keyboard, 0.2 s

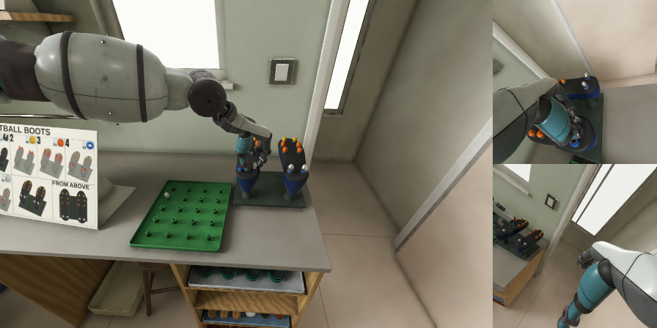R 449 44 202, 0 100 0, 5 0 100, 119, tips 21 -14 152, 30 130 154, 6 130 155. L 23 340 470, 1 100 0, -87 1 -49, 9, tips 21 -37 153, 23 -79 155, 9 -54 93. Base. Head 3 36. Camera 513, 0 59 81, 100 0 0

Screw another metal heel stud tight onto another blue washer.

L> s1 q13
